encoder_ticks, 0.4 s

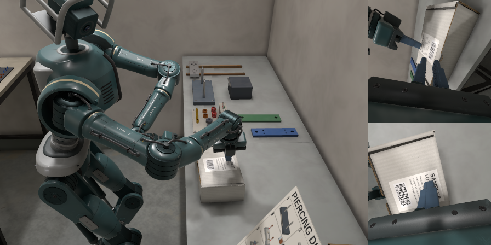R joints 77 35 -87 84 88 -67 -42, 540 -116 99, 10 31 -94, 100 -4 9, 0. L joints 80 -16 -117 100 21 -105 35, 400 -120 116, 90 0 -43, -43 -1 -90, 15. Torso joints 389. Base. Camera 317 -1085 889, 5 84 -55, 100 -7 0
2925,2451,1062,3004,3052,1281,1571,0,2956,1869,712,3185,2292,849,2444,15,389,0,0,2048

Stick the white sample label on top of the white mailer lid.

2916,2493,1030,3098,3023,1316,1629,0,3023,2096,834,3377,2442,925,2352,60,389,0,0,2048
